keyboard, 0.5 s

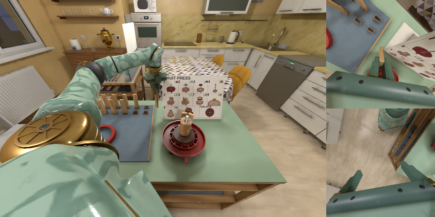R 413 185 -91, 0 100 0, -65 0 76, 110. L -41 343 567, 0 100 0, 93 0 38, 11. Base. Head 50 40. Camera 564, 0 64 77, 100 0 0

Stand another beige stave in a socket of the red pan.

L> d28 s30 e21 x11
